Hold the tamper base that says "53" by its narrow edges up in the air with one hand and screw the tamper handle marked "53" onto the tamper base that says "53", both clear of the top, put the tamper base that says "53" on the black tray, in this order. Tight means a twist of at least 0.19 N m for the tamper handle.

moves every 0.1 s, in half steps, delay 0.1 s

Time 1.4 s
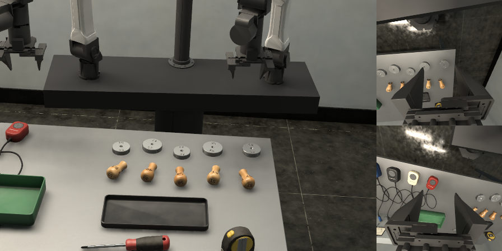C533 R400713643499600501600501503075 L555713645500600500600500503075

hold
R510500496496498498500 L504498495496502500500
R527500492492498499500 L514496488488504502500
R553502487488494497500 L519494480481508505500
R582504484484488496500 L525490471474514511500
R614508480483484493500 L536484461465520516500
R637512477482482490500 L546480452456526516500
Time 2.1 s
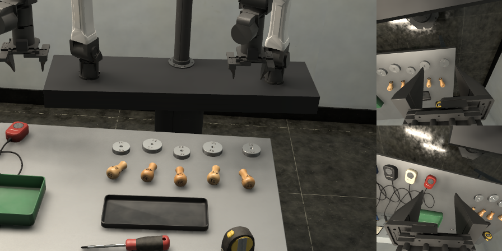C533 R405714641500600499600500508075 L556713644498600495600502502075

R653518477481480488500 L549480445451532519500
R662522476481482488500 L550478443449536518500
R663522477480482485500 L549478440447538517500
R663518477480484485500 L548478438446540516500
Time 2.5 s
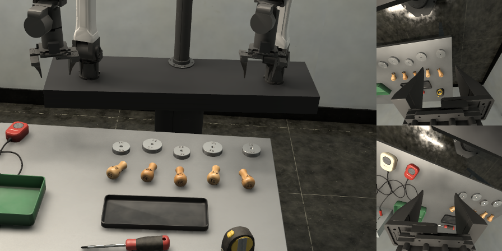C533 R423716639504600494598498522075 L563710639491597479599508493075

R662522476482486486500 L546478437446542516500
R660530475488486486500 L546478437444542516500
R660530469486486488500 L544476436444544516500
R660526458482486490500 L542474435442544515500
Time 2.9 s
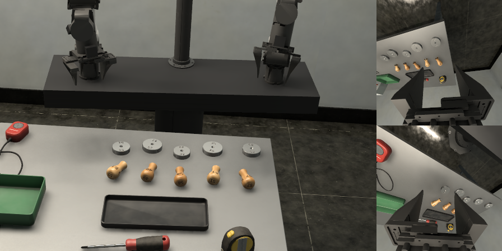C533 R448719637511599487593495537075 L573708632480589459597511477075

R662524455480486490500 L541472437442544515500
R664520455478486491500 L539470438441544517500
R666512454477486488500 L539476438443544517500
R669506453475486487500 L538486436447544519500
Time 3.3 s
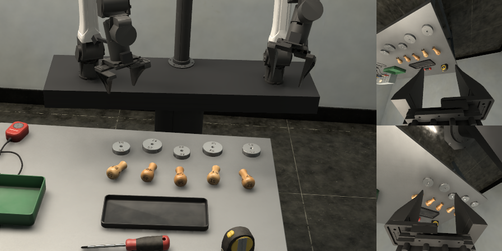C533 R468723635515598486588493547075 L580706625470579446593511464075

R669508453476484486500 L538486436447546517500
R670514456478484486500 L536484435447546517500
R669516458479482487500 L538480436446544516500
R671518459479482487500 L536470439444540514500
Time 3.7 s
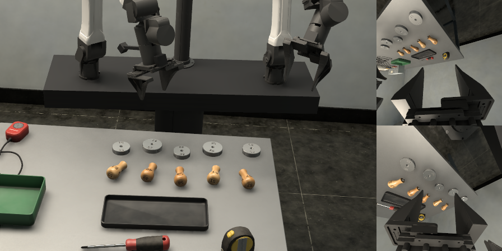C533 R493725632523595479580494559075 L588704617455562436585508448075

R671518459478478486500 L529462447448536511500
R670518460478474486500 L519462454454530507500
R668518461477472488500 L508466464464524504500
R667522463479472489500
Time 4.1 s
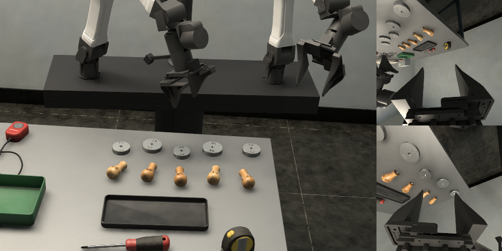C533 R516728628530592476572495569075 L593702612444548432578503438075

R662528465480472490500
R656538469480474490500 L503476482
R646548472482474492500
R636556474483476493500
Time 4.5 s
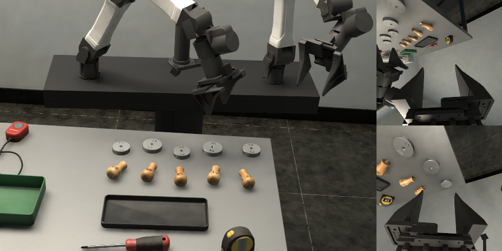C533 R536730625537589473564496577075 L593701610441543432575500434075

R619560480486476496500
R599560485489478500500
R576554490490482502500
R554544494493484501500
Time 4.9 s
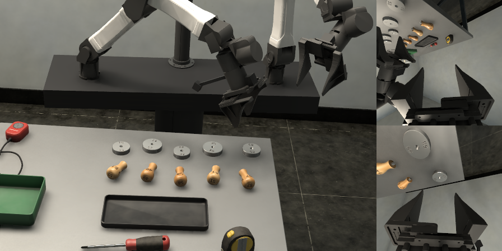C533 R553737623543586473556498583075 L593701610440543432575500434075

R534534497
hold
R512514496
hold
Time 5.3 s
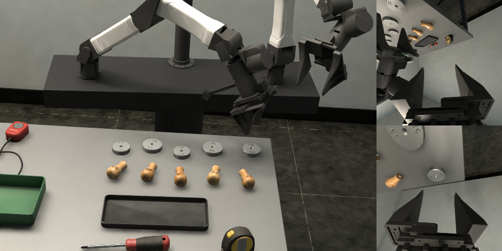C533 R559742622544586473552500586075 L593700610440543432575500434075

hold
hold
R504518502
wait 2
R495544496502498505500
R489566491507498505500
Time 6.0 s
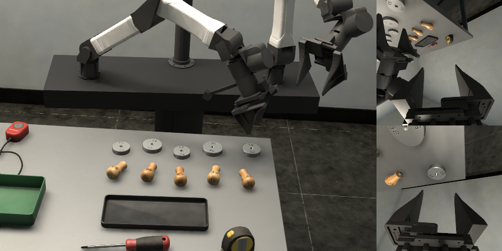C533 R560741622545585473551500586075 L593700610440543432575500434075

R493578480
R499588476506498502500
R491608481508498506500
R481620488509498510500
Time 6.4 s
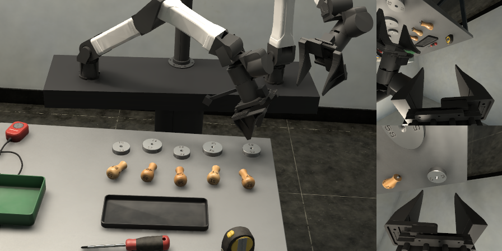C533 R560746620545586474551499586075 L593700610440543432575500434075

R482612497509498510500
R485602505
R489586506
R493568506
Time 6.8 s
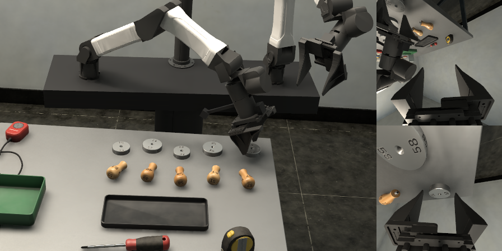C533 R558757619541588476552499585075 L593700610440543432575500434075

R497552503
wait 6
R500536504504498502500
R504528506
R510526508505498504500
R511528509
R512528507
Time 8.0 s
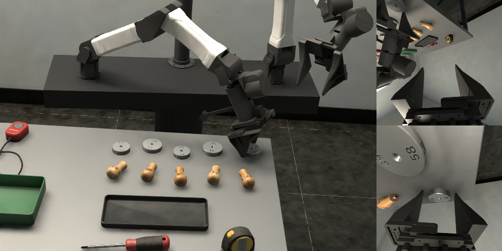C533 R559759620541588477552499586075 L593700610440543432575500434075

hold
R505528509504500502500
hold
hold
R506528507
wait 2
R511528505
R516526502504500502500
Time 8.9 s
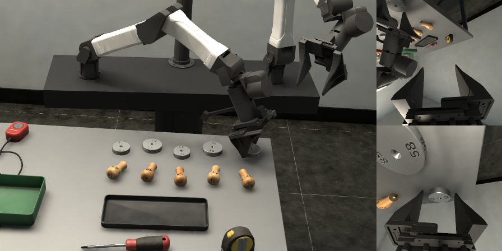C533 R559759620540589477552499586075 L593700610440543432575500434075

hold
R514526504504500502460
R507526509505500504460
R504526510505500504460
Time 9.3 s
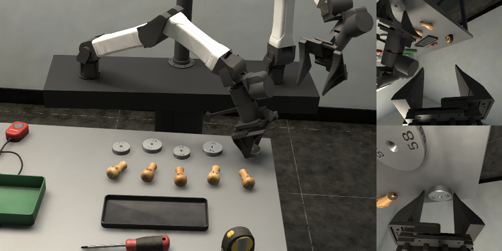C533 R561759618540588476552499585057 L593700610440543432575500434075

R502526512505500504490
R502518510504500502490
R509480504500500496490
R514436497496500488500
R503410497498502484500
R492386499503504482500
R487360495507508473500
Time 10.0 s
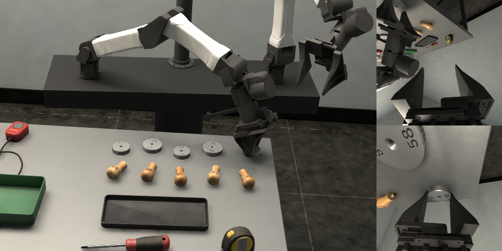C533 R560758618540589477552499585053 L593700610440543432575500434075

R492336488508510460500
R490332476513514449500
R486344472518518442500
R486360472522518436500
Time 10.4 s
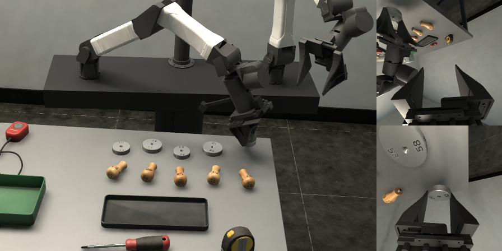C533 R555746619546587482555489583052 L593700610440543432575500434075

R487376479527518435500
R488384486530516434500
R490382492530514432500
R490372492529512430500
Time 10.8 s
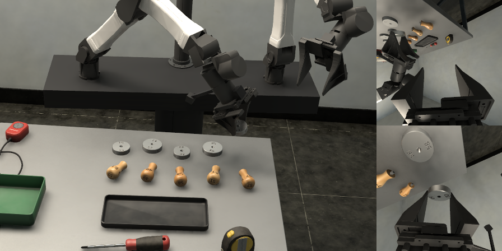C533 R548739616558580486559470575052 L593700610440543432575500434075

R489362491527512429500
R488356488526512428500
R483354489526512428500 L503486488491504501500
R480358492525512430500 L480486496492508503500
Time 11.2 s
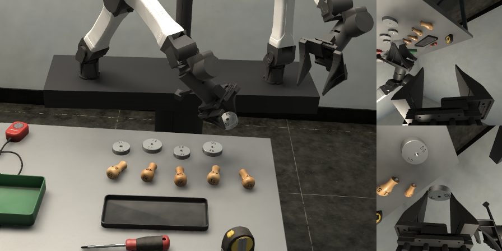C533 R542732615572569492558446562052 L593700610440543432575500434075

R476362494527510431500 L455486503491512507500
R476366496526510433500 L427484509489516511500
R473366497526508433500 L400484512487522516500
R470364498526508433500 L372484516484528522500
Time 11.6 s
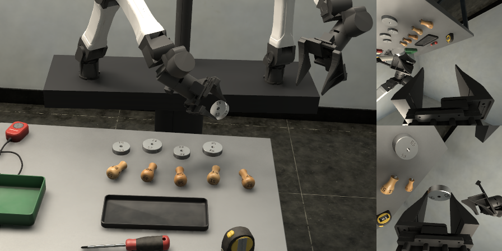C533 R535722613586550493548424545053 L589700610437541434572499431075

R466362499525508435500 L358480512480532526500
R461360499525508435500 L353478510479534530500
R460358498522510436500 L349478509479534530500
R457360499522510436500 L351484503481532531500
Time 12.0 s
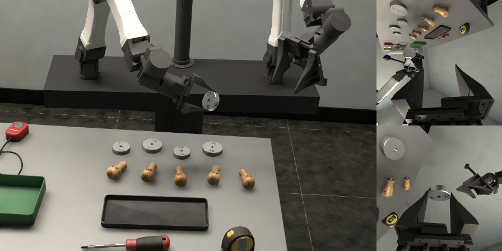C533 R530716612593535492536411529053 L573701613426533441563502423075

R457368499522510438500 L356490498483530530500
R460394496524510443500 L358490493483528530500
R464422492525512450500 L361488490481526531500
R472434488520510458500 L369490491481524529500
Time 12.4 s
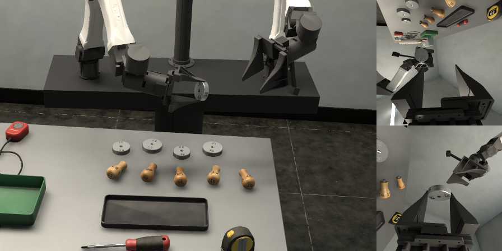C533 R523707610598514486515402509053 L549702614414519453548505413075

R479444489515510465500 L382488496482520527500
R487456490 L406482498482514523500
L432478496483508519500
L459482494488504514500
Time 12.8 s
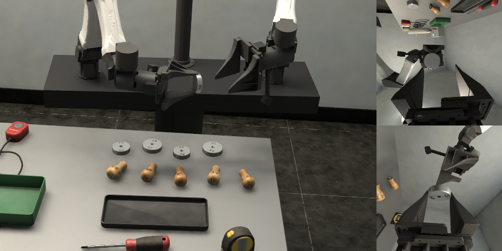C533 R520701608598502481502400500053 L532702615407507464536505407075

hold
hold
R494494498
L496508500
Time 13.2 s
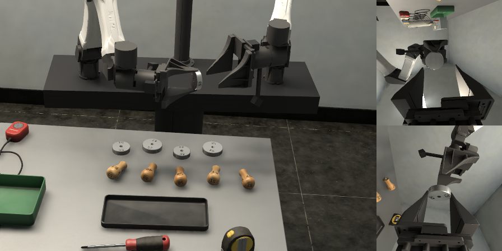C533 R520699608598500481500400500053 L529699614406501465535501406075

hold
hold
hold
L486518503
L472520506505500504500
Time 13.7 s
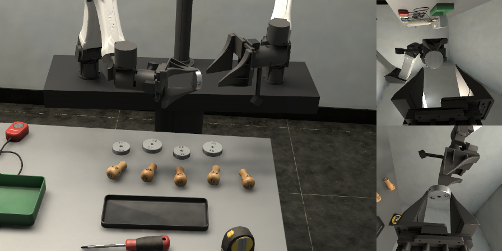C533 R520699608598500481500400500053 L529698614406500465535501406075

L454524507504502506500
L442526504503502508500
L440516492500500506500
L445502481496498505500
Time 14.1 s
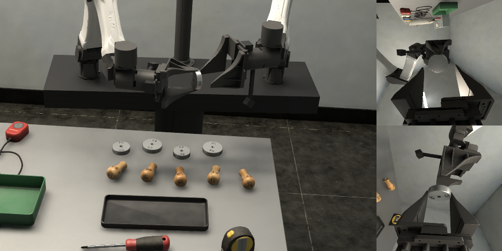C533 R520699608598500481500400500053 L523700615405499468532502405075

L456492475
L466484473492494503500
L476478470
hold
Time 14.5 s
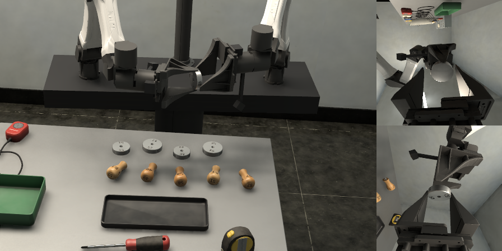C533 R520699608598500481500400500053 L517702614405499468532502405075

hold
hold
hold
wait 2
L498480488493500501500
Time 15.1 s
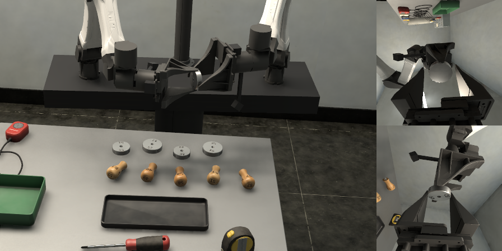C533 R520699608598500481500400500053 L517702613406498467533502406075

L502470490491500501500
L506460492488502502500
L509454493488502502500
L508456497
hold
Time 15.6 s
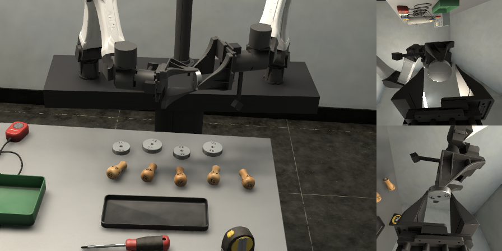C533 R520699608598500481500400500053 L517700612406497467533501406075

hold
L505470498491502501500
hold
hold
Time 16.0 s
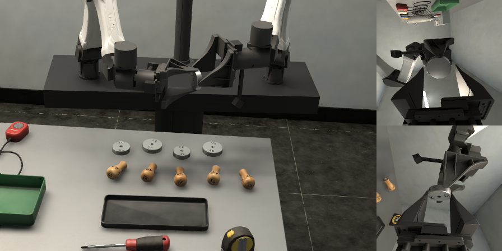C533 R520700608598500481500400500053 L517698613406497467533499405075

hold
L500498500496500498500
L497518503
L495524502499500497500
L493526501
hold
L496526500
hold
L497518503498498499500
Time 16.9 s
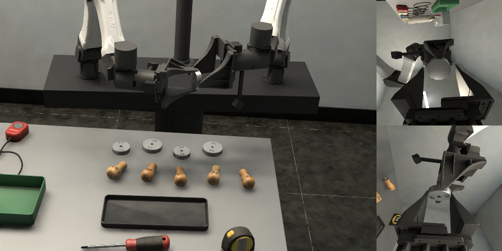C533 R520700608598500481500400499053 L517700612405497468533500405075

hold
hold
hold
hold
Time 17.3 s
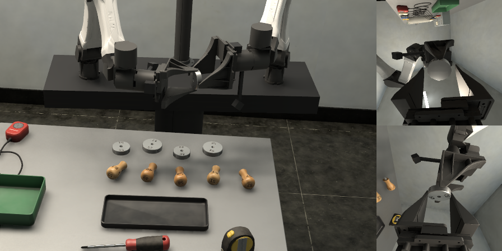C533 R520700608598500481500400499053 L517700613405497467533499405075

L496514498498498499460
L496514498498498499460
L496514498500498500460
L497514501501500498460
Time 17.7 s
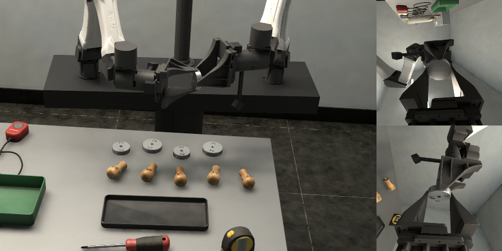C533 R520700608598500481500400499053 L517700613406497467533499406052

R494494498498502495523 L497514501501500498490
L497514501501500498490
L497512501498500499490
hold
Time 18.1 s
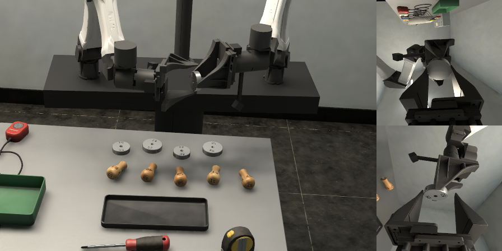C533 R520698608598498481498400501075 L517701613406498467533501406052

R494502498501500498500
R489486495497500501500
R479472493493498506500
R460470486493500512500
R442468478494502519489
R427468472494504526500 L496498498
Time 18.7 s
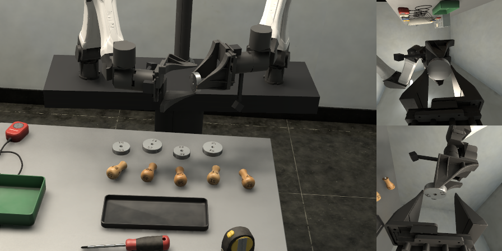C533 R518699607598501481501400500074 L517702613406498467533501406052

R416476467498508532500 L499496497
R415496465503510540500 L501478492494500504500
R420526469510514550500 L505458487497502507500
R428566474521512554500 L506454485504502510500
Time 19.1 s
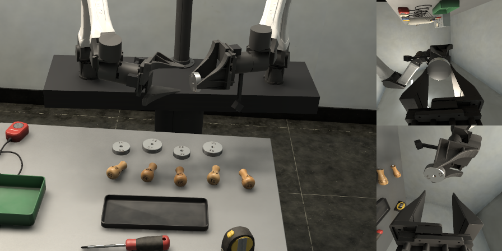C533 R507696600596513475514401502064 L517702613406498467533501406052

R435594479528512557500 L504452484514502514500
R434602481531512561500 L505452483525502519500
R429604477530512564500 L503456482535502521500
R424606475531514567500 L503466482543502522500
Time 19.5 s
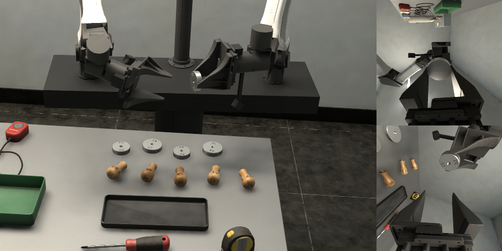C533 R499703596589535471535407493064 L518700612406497467533510406052

R414602477530514569500 L502470484547502522500
R411592480527514570500 L504470484549502523500
R410584482527514570500 L504468486551502523500
R411580485525514569500 L504468486551502523500
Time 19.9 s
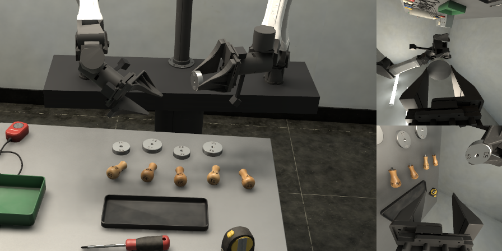C533 R490713591574560470557420481064 L518700611406497466531533411052

R413578485524514566500 L504468486553502524500
R412578487524514566500 L502470486554502522500
R412576487525512565500 L502470486555502523500
R417572487524512566500 L502470484555502523500
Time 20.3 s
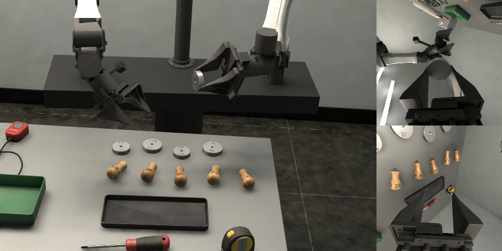C533 R481720587554579472574439471064 L519699610406498465528556422052

R423570487522510566500 L502470484554502522500
R430574492522512566500 L504472486552502522500
R436582497523516564500 L503472488545502521500
R449590503523516559500 L502472490538502518500
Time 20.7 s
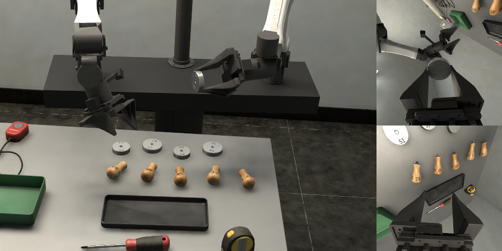C533 R472727583530592475585462463064 L519699609406499465523576438052

R462592508521514554500 L502472490528502516500
R475582509518512546500 L503472488517502511500
R482564506513510536500
R487542501
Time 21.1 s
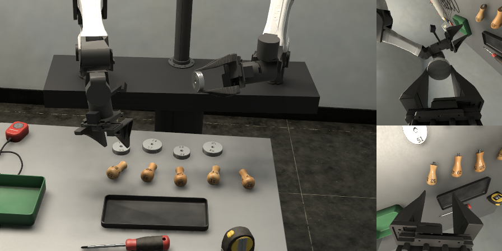C533 R468738584510598482589483457064 L519699609407500465519585450052

R491522496502508516500
hold
hold
hold
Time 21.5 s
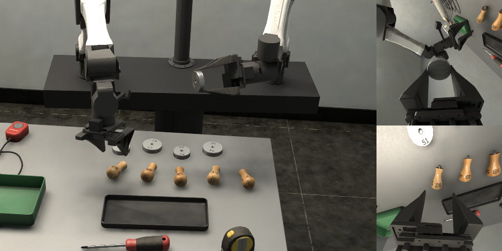C533 R466742584500599484589493454064 L519698608406500465518586452052

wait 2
R494524493505506504500
R487540490509510504500
R481560488513514505500
R480580490517518505500
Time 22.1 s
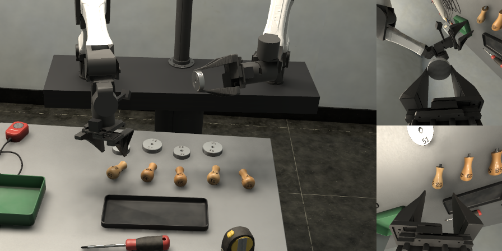C533 R466743583499599485588494453064 L519698608406500465518586452052

R479586493519518506500
R479584493517518505500
R482582501513514505500
R485578509509510504500
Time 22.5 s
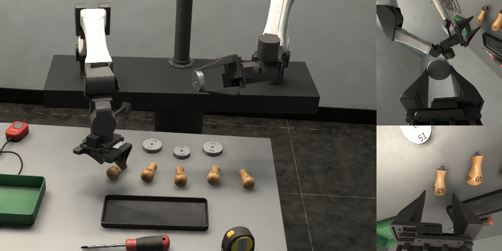C533 R464754582497600493585499448064 L519698608406500465518586452052

R490568509
R492562508
hold
hold
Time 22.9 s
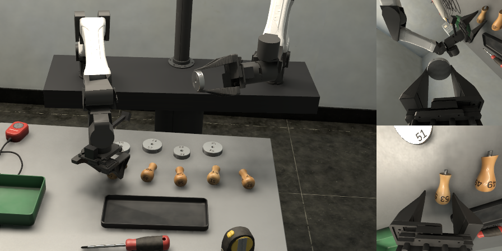C533 R464759583496600495584501446064 L519698608406500465518586452052

R493540501
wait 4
R503528499503502503500
R512520496503500503500
R518516494
R516518494
hold
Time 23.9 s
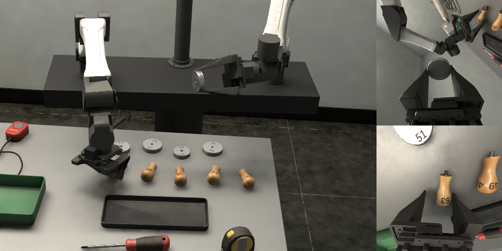C533 R464759583496600495585501447064 L519698608406500465518586452052

hold
hold
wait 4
R511516494501502503500
R509516493
